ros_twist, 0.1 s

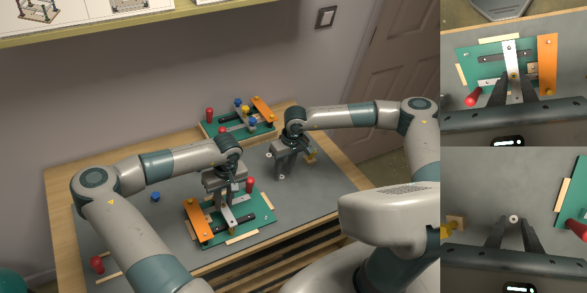R 596 -246 45, 0 0 -100, 0 100 0, 37. L 521 31 97, -1 0 -100, 0 100 0, 27. Base. Camera -33 321 1014, 62 -30 -72, -41 -91 3

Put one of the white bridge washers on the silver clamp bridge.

right_twist: {linear: {x: -0.001, y: 0.001, z: -0.040}, angular: {x: 0.00, y: 0.00, z: 0.00}}
right_gripper: {position: 0.037}
left_twist: {linear: {x: 0.000, y: 0.000, z: -0.041}, angular: {x: 0.00, y: 0.00, z: 0.00}}
left_gripper: {position: 0.020}
cmd_vel: {linear: {x: 0.000, y: 0.000}, angular: {z: 0.00}}
